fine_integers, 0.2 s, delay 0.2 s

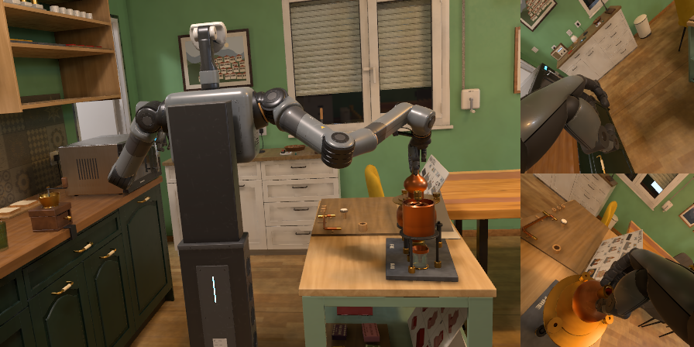R 188 -685 1091, 0 1 -100, 100 -9 0, 24, tips 16 25 124, 25 64 125, 6 66 125, -13 40 66. L 521 351 1168, 0 0 -100, -100 9 0, 17, tips 17 -23 108, 26 -69 109, 6 -44 75, -13 -40 67. Base. Camera -1575 -388 1464, 97 14 -20, 13 -99 -8
18759,-68476,109094,-23188,-21127,-66,2365,1650,2508,12390,2504,6403,12521,560,6644,12482,-1307,3978,6611,52103,35145,116752,21228,-23151,-45,1677,1735,-2331,10814,2600,-6916,10870,560,-4400,7471,-1312,-4037,6650,0,0,0

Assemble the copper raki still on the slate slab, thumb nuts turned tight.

18755,-68464,109105,-23190,-21127,-65,328,1647,2637,12301,2478,5937,12459,560,5742,12485,-1329,3976,6623,52109,35159,116748,21203,-23180,-46,1681,1745,-2260,10812,2599,-6871,10864,560,-4400,7482,-1328,-4025,6598,1,0,3
